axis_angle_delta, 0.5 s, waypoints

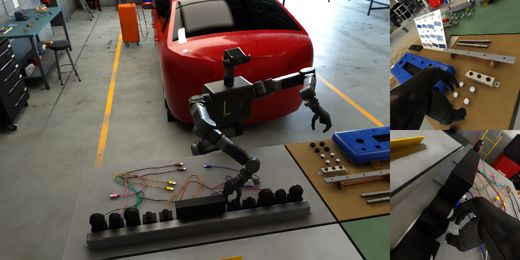R 582 -288 54, 12 -6 -99, -22 -97 3, 26, tips 15 27 125, 24 67 125, 6 67 125, -10 41 63, -22 40 56. L 438 366 219, 8 -10 -99, -77 -63 0, 44, tips 15 -17 125, 23 -76 126, 7 -76 125, -10 -40 66, -21 -39 59. Base. Camera 1498 -852 1191, -77 32 -55, 40 92 -3

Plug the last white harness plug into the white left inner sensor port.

right position: -0.9 0.3 0.0; rotation: 0.56 0.33 -0.76 0.4; gripper: 2.4; thumb: 0.0 0.0 0.0; index: 0.0 -0.1 0.0; middle: 0.0 0.0 0.0; ring: 0.0 0.0 0.3; little: 0.0 0.0 0.2
left position: 0.0 0.0 0.0; rotation: 0.76 -0.65 -0.07 0.1; gripper: 4.4; thumb: 0.0 0.1 0.0; index: 0.0 0.0 0.0; middle: 0.0 0.0 0.0; ring: 0.0 0.0 0.0; little: 0.0 0.0 0.0
base: 0.0 0.0 0.0
